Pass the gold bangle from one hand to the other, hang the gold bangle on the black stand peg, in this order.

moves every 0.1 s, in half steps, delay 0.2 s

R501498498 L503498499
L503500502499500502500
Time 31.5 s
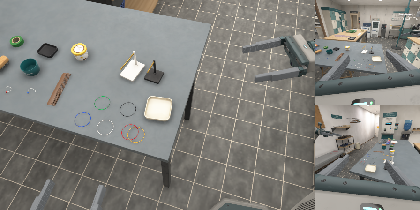C559 R564660379402517492495517598128e683701344 L445654286517518597597483486128e480696175

L505506508496500502500
L512518526491502504500
L519536549484504507500
R503500499 L528554573475506511500
L535568589468508514488
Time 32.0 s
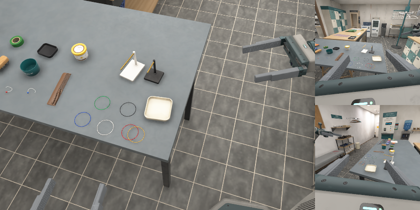C559 R564659379402517492495517598128e683701344 L445655288517520597598483486128e479695175

L540574596466508514500
L541578599463508515490
L541578599463508515500
L538578600463508515489e410458584
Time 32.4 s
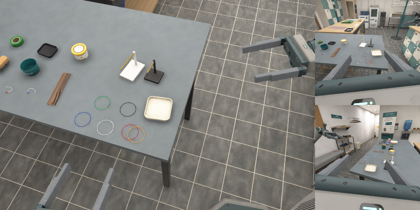C559 R564660379402517492495517598128e683701344 L450665301520534592598487484116e470690178

L538578600465508516500e418472605
L538578600464508518490e430488628
L538578600462508517500e443500645
L538576600462508517497
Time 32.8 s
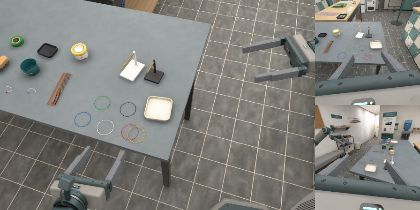C559 R564660379402517492495517598128e683701344 L456677317520553582598491482095e456683189

L538576600462508517500
L538576600462508517500
L539584598465508516500
L536596596466508514500
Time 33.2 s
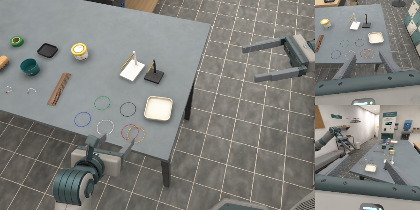C559 R564660379402517492495517598128e683701344 L461690332519570569598495479082e449684212

L533608585471506513500
L526614569477506512500
L519608549483504509500
L513594529
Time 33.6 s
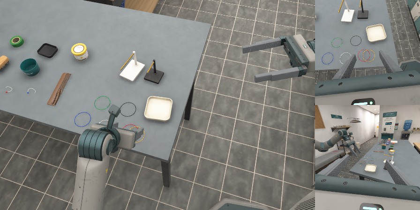C559 R564660379402517492495518598128e683701344 L467704348516583554597498475082e449687236

L506570513e527528509
L502546504
L502526501
hold
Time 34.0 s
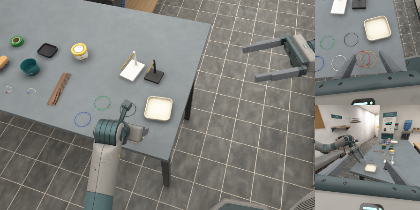C559 R564660379402517492495518598128e683701344 L469720354513587547596500473082e454691243

hold
hold
hold
hold
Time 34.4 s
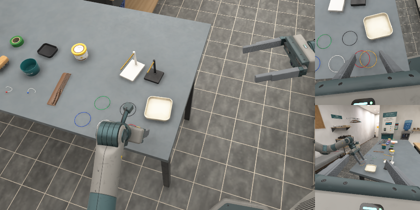C559 R564660379402517492495518598128e683701344 L469723355513587547596500473082e456692243

hold
hold
L500496496
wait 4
L501506498
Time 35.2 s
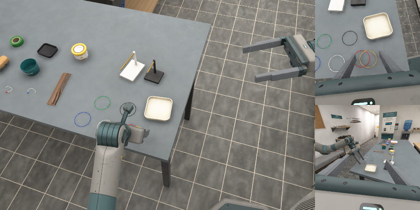C559 R564660379402517492495518598128e683701344 L469723354513587547596500473082e455692242

L501514498
L501526498
L503534499
L500532500
L500522500
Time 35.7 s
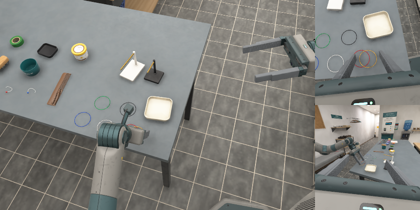C559 R564660379402517492495518598128e683701344 L469726354513587547596500473082e456693242

hold
L501504498
hold
L501504498500500500482
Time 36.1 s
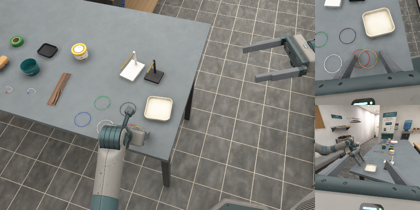C559 R564660379402517492495517598128e683701344 L469729355513587548596500473082e457694241

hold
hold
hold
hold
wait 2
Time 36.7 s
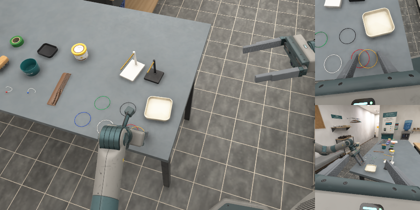C559 R564660379402517492495517598128e683701344 L470729355513587548596500473067e457694241

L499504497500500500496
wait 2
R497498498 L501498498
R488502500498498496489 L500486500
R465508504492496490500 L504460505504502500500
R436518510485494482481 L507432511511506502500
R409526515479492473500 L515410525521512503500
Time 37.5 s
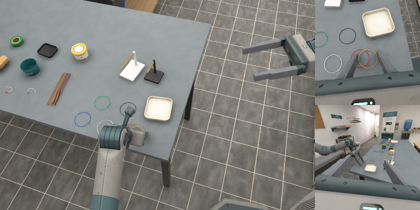C559 R563660379402518491495518598117e683701344 L470728355513587548596500473067e457694241

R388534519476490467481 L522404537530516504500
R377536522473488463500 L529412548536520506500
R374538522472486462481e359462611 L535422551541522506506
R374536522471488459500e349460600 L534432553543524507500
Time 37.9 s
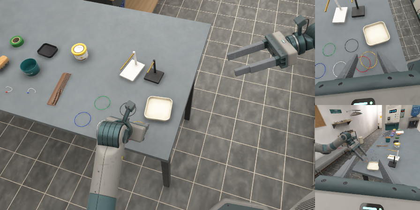C559 R549664382406529484493530595079e674697358 L472716359515582556595505468063e455692242

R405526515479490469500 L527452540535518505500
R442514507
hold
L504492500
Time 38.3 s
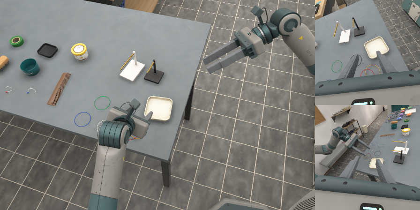C559 R531670386414543472494545589060e653691373 L476706367519570569590515459064e456693242

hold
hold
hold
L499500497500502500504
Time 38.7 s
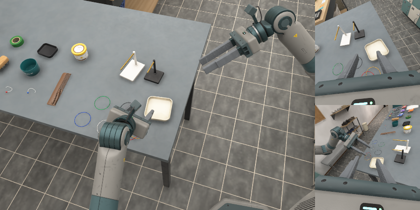C559 R530670386415545472494545589060e649690375 L477705367520568571590517459064e456693242

L500504496497508501516
L501512491493518503500
L498520487490528505500
L498526485485538505500
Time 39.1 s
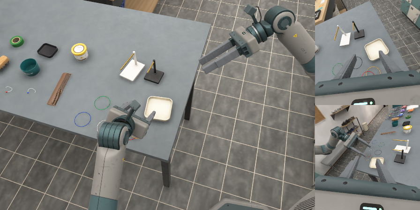C559 R530670386415545472494545589060e649690375 L477706367522569569588516456080e455692242

L497530482484542507500
L495530481483546506500
L495532478483546506503
L493530477483548506500
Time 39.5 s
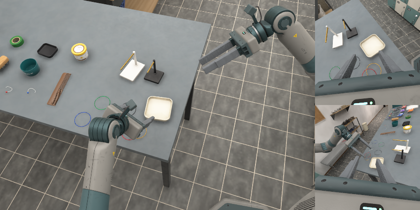C559 R530670386415545472494545589060e649690375 L476710365532574560578515440080e452689244

L493530477483548506500
L493530477483548506500
L492530479481546508500
L493530477481546508500
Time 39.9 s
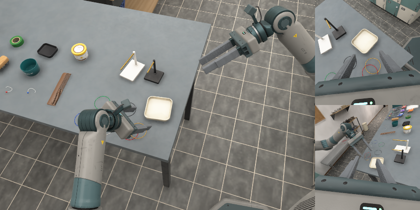C559 R530670386415545472494545589060e649690375 L475715362542580543560511421083e449683250

L492528479483546509500
L492526479484542507500
L492522481487538506500
L495516485491528504500
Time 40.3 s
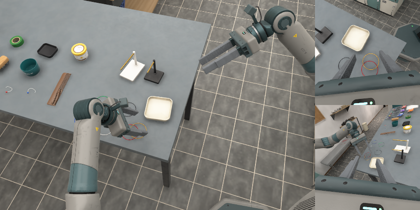C559 R530670386415545472494545589060e649690375 L474720359548585524538505408083e448678258

L496510488493518503500
hold
hold
hold
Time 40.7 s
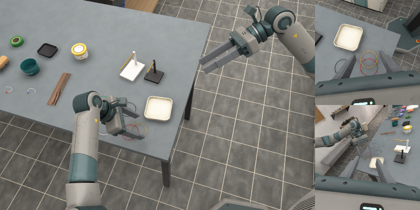C559 R530670386415545472494545589060e649690375 L473723357549586512524500403083e449675264

hold
L501506498
L501514498
L501526498
L501532498
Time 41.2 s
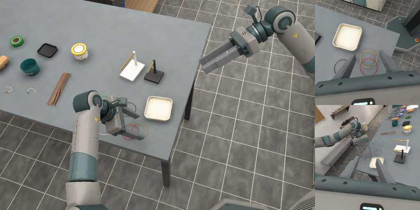C559 R530670386415545472494545589060e649690375 L473724357549587511523500403083e449675265

L501530498
L501522498
hold
hold
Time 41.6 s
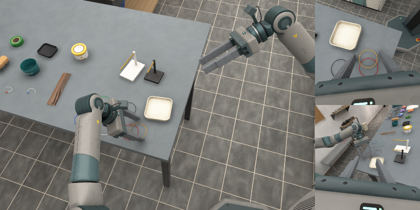C559 R530670386415545472494545589060e649690375 L473728357549587511523500403083e450677265

hold
L499504497499500502481
hold
hold
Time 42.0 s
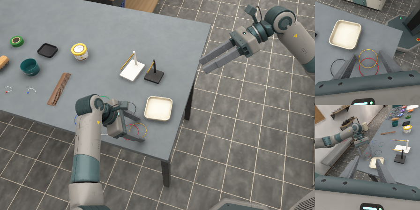C559 R530670386415545472494545589060e649690375 L473729357549587511523500403083e450677265

hold
hold
L502504497500500500495
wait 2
R499498497500500500495 L502498497
R498498496498500499484 L502486497
R486504492492502498500 L506460501504500498500
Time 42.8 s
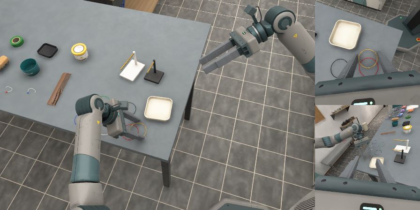C559 R530670386415545472494545589060e649690375 L473729357548587511523500403067e450677265

R470510484486504496489 L509428508509498496500e492490498
R446520477476508493500 L516402516521498492500
R427526470466512491493 L525388524531498488500
R414532465461514488500 L531392530540496484500
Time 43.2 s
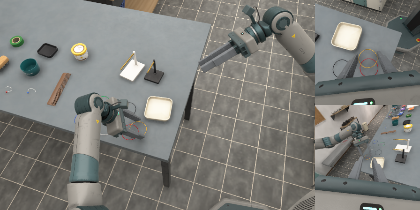C559 R527671385415545471496550587033e646691375 L473723358549586514523502403067e448676264

R407534460456516488500 L535402535544496482500
R403536460456516488500 L537412536546496481500
R404536461461516488500 L537418536546496481500
R414534465468512490500 L537420536546496481500
